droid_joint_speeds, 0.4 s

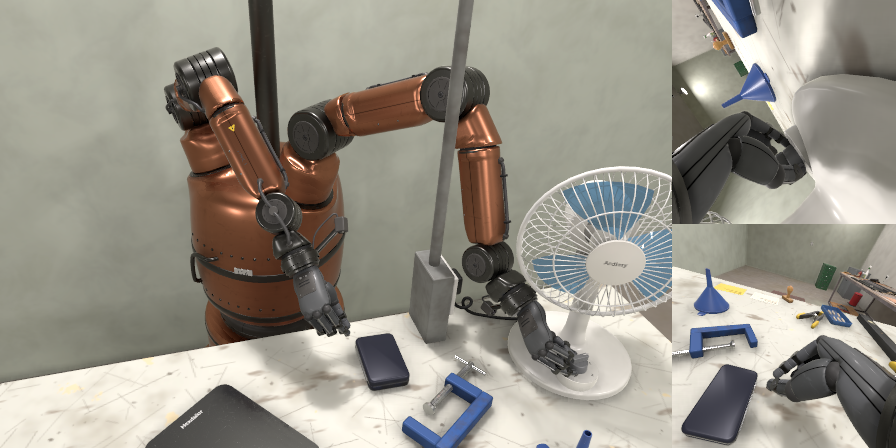R joints -52 73 1 74 -73 3 106, 387 415 104, -23 50 -83, 90 43 1, 0, tips 13 31 105, 13 48 106, 5 37 62, -8 34 56. L joints 82 38 12 101 -9 -41 -87, 224 761 46, -22 85 -48, -97 -21 8, 16, tips 12 -19 104, 13 -59 105, 5 -36 62, -9 -34 55. Torso joints 81. Camera 1013 728 754, -75 -39 -54, -47 88 1

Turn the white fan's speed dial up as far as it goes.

[0.01, 0.00, 0.02, 0.00, 0.00, 0.02, -0.02, 1.00, 0.000, 0.000, 0.000, 0.000, 0.000, 0.000, 0.000, 0.000, 0.000, 0.000, 0.000, 0.000, 0.39, 0.03, 0.25, -0.08, -1.06, 0.16, 0.43, 1.00, 0.005, -0.051, -0.018, 0.007, 0.049, -0.018, 0.000, 0.000, -0.011, 0.000, 0.000, -0.006, -0.002]
